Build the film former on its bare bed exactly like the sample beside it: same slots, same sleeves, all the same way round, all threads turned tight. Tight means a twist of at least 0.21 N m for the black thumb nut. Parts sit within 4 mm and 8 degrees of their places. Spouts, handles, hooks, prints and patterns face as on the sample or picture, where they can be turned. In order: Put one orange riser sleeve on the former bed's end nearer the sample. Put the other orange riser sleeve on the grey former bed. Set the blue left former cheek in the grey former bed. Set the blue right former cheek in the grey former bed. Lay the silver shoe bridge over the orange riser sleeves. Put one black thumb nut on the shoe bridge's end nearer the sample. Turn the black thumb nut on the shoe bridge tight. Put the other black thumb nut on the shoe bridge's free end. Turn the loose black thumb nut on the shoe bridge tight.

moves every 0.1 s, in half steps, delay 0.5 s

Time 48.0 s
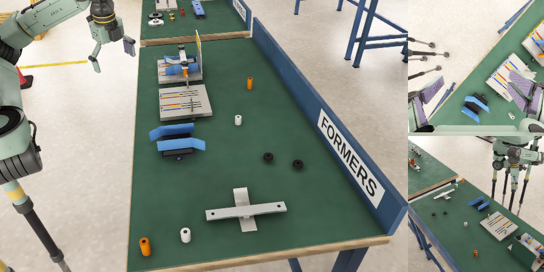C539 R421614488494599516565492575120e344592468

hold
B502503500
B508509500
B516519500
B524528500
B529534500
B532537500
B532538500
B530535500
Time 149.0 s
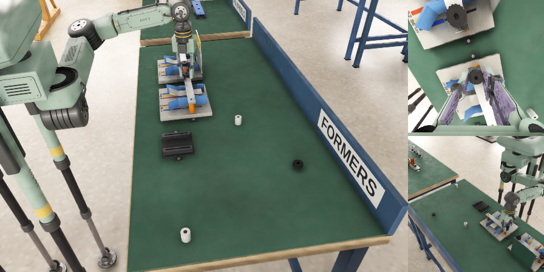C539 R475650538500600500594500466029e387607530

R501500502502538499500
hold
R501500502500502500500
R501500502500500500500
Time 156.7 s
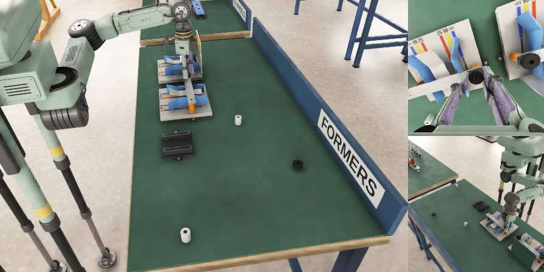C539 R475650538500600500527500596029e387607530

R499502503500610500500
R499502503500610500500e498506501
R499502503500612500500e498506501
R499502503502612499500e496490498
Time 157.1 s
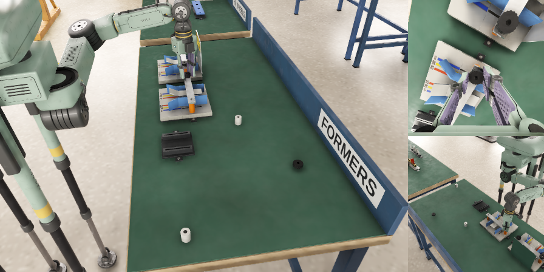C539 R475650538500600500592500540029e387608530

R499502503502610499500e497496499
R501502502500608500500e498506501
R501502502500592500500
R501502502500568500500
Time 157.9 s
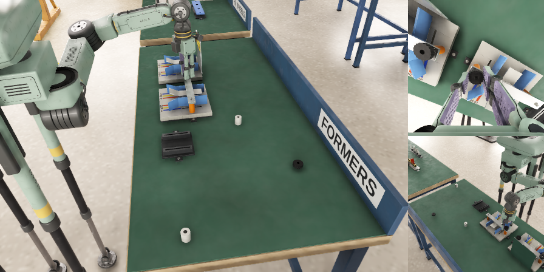C539 R475650538500600500543500410029e387609530

R500502500500500500510
R500502500500500500509
hold
hold
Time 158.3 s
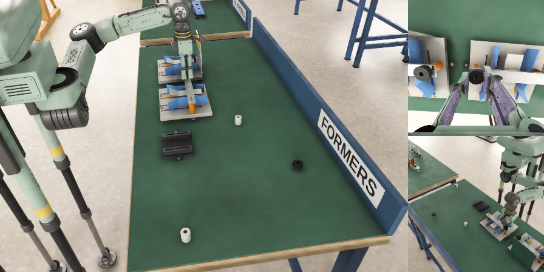C539 R475650538500600500520500402029e387610531

hold
hold
R500500500500486500500e499490498
R500500500500464500500
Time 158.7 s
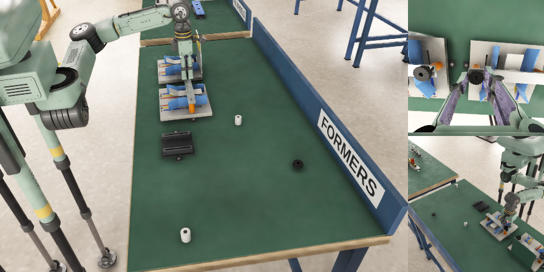C539 R475651538500600500520500402038e387610531

R500498500500436500500e498484497
R501500502500410500500
R501500502500396500500e498476494
R500500500500390500500
R500498500500392500500e496476493
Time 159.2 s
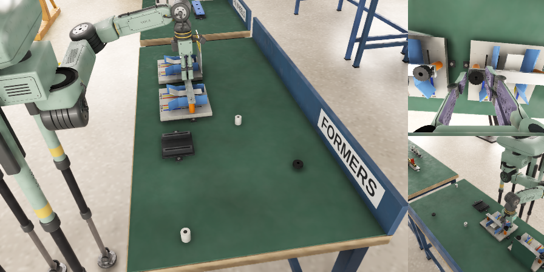C539 R475651538500600500526500404038e387609530

R500500500500390500500
R500500500500388500500e497474492
R500500500502388499500e496470490
R499500498500390500500
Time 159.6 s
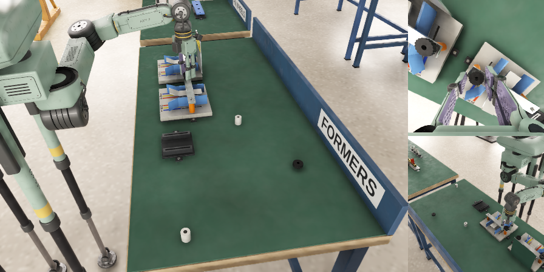C539 R475651538500600500579500438038e386605529

R500500500500388500500e498472489
R500500500500390500500e501492497
R500498500500388500500
R500500500500392500500
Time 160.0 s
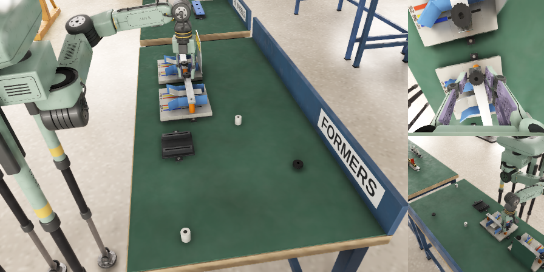C539 R475651538500600501599500511038e386600528

R501500502500392500500e500500500
R500500500500388500500
R500500500500388500500
R500500500500388500500e500502500
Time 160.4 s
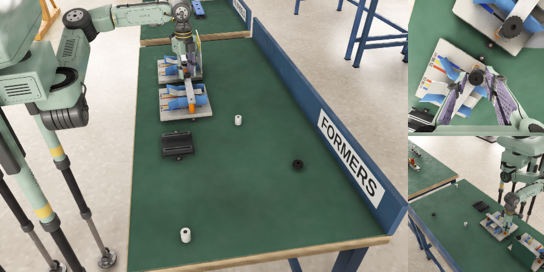C539 R475650538499600500562500578038e386597527

R499500498500388500500
R500502500500390500500
R500500500500388500500e499506503
R500500500500388500500
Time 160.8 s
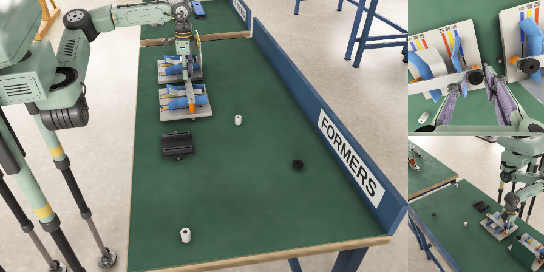C539 R475651538499600500491500600038e386596527

R500500500500388500500e498504501
R500500500500390500500e498504501
R500500500500388500500
R500500500500388500500e497496499
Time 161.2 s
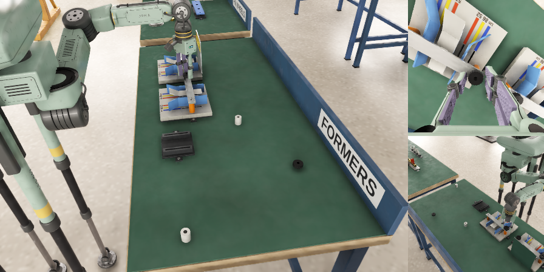C539 R475651538499600500430500571038e386596526

R500498500500388500500e497500499
R500500500500390500500
R500500500500390500500
R500500500500400500500e498472489
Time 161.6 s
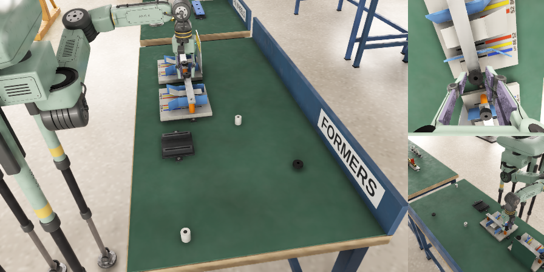C539 R475651538500600499400500491038e386597527

R500500500500420500500
R500500500500444500500e499496498
hold
R500500500500492500500
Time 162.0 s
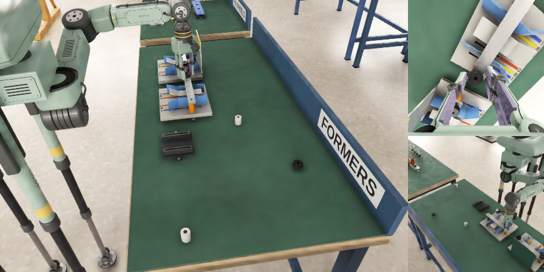C539 R475651538500600500436500423038e385596526

hold
R500500500
hold
R500500500500502500486
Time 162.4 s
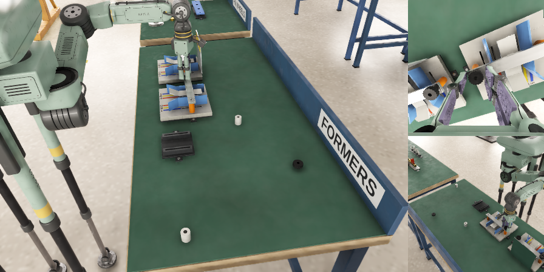C539 R475651538500600500481500402038e385594525

R500500500
hold
hold
hold
hold
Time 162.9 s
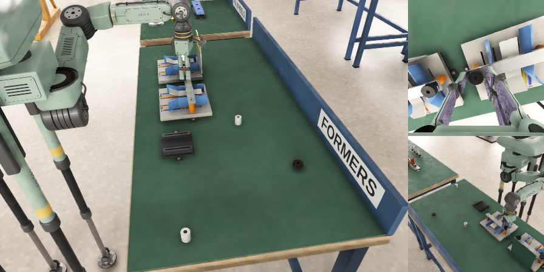C539 R475651538500600500482500402038e385594525

R500500500500512500500
R500500500500534500500
R500500500500564500500
R500500500500590500500e499526510
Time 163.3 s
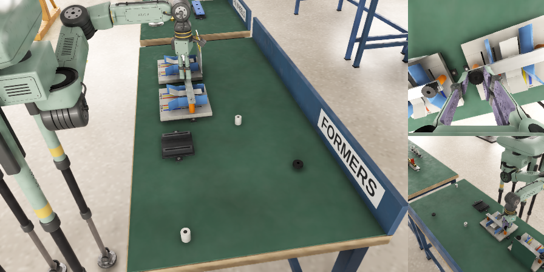C539 R475651538500600500481500402029e385594525

R500500500500604500500
R499500498500610500500e501526509
R500500500500492500500
hold
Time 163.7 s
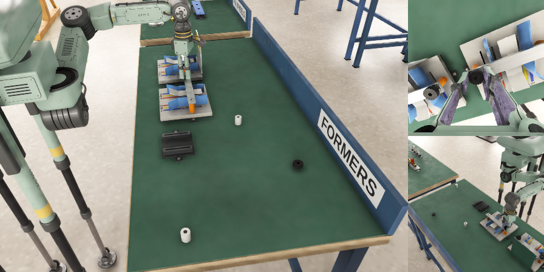C539 R475651538500600500466500406029e385596526

hold
hold
hold
R500500500500506500490
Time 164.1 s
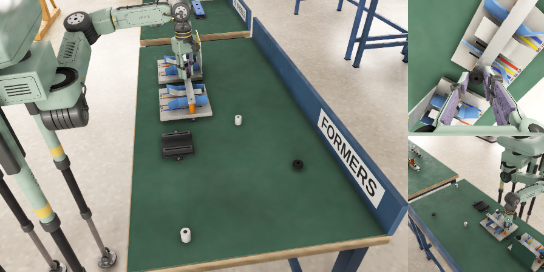C539 R475650538501600500415500447030e386600528

R500500500500514500500
R498500501500520500500
R498500501500524500500
R498500501500524500500e500500500
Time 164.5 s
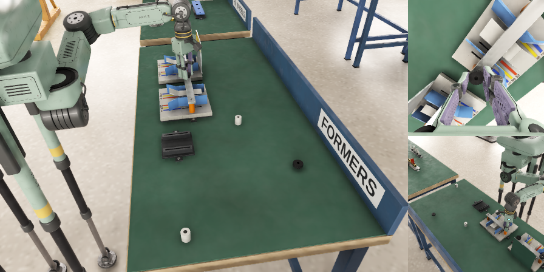C539 R475650538500600500432500427029e386599527

R500500500500522500500
R500500500500516500500
hold
hold
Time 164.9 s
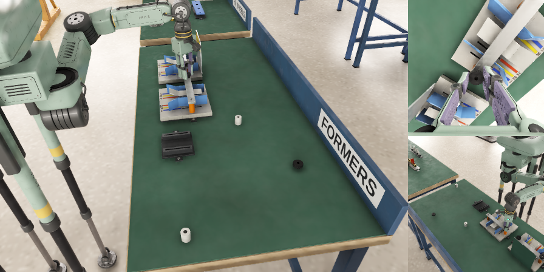C539 R475650538501600500425500434029e386600528

R498500501501502502527
hold
hold
hold
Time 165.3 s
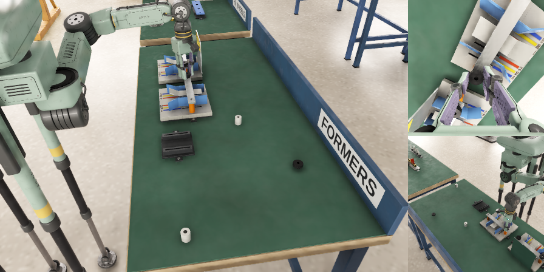C539 R475651538501600499419500441029e386600528

hold
hold
hold
R500494500
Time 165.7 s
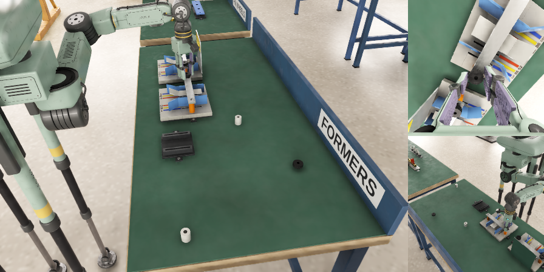C539 R475651538500600500419500442041e386600528

R502484499
R506464494
R510450486
R524452466500502500500
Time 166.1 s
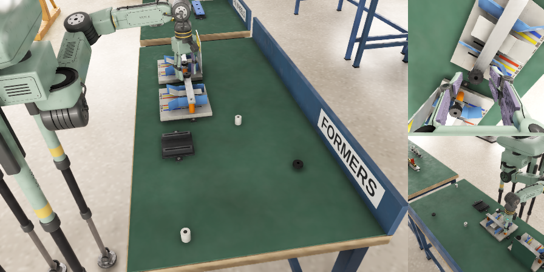C539 R475651538500600500418500442056e386600528

R541464445e537474491
R559486422500502500500e556478491
R571504407500502500500e567486490
R580514395500504500500e581494489
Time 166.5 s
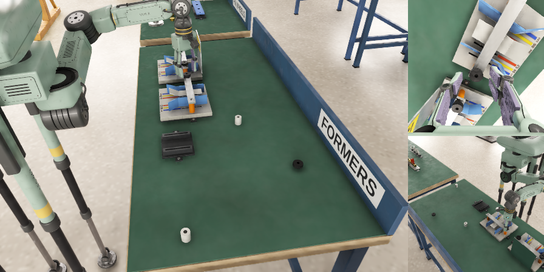C539 R476644537500600500418500442056e387598527

R582514394500504500500e586494486
R578514396e587496480
R581514392499504498500e593498474
R582516394e596500468
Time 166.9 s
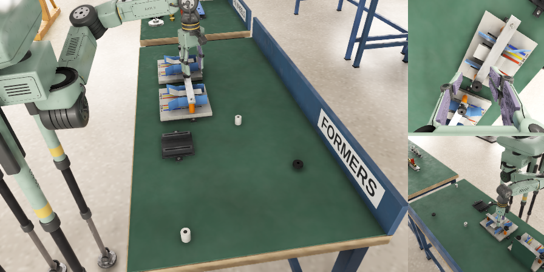C539 R487640523500600500418500443056e398593525

R581514396500504500500e597502462
R580516395e599504454
R580516395e595508449
R581514392499504498500e596510442
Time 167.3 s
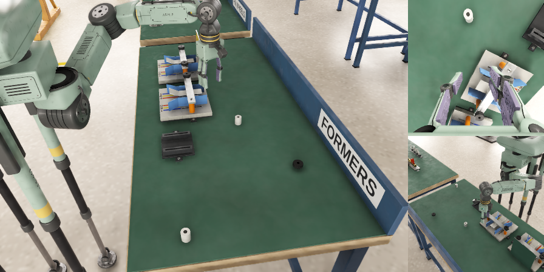C539 R501643504500600500417500445056e411592523

R580514395e593512434
R578514396e589514427
R582516394501504497500e590518417
R582516394e586520408
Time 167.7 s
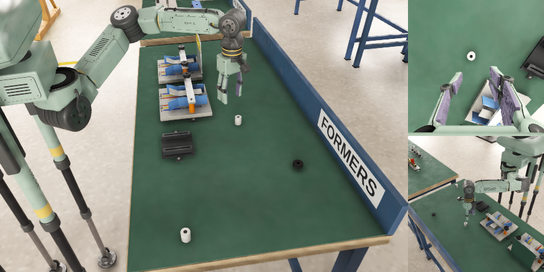C539 R520646480499600500415499447056e437593512

R580516395502504499500e579522397
R580516395e575524386
R577516401499502498500e565528383
R571522407499502498500e556532379
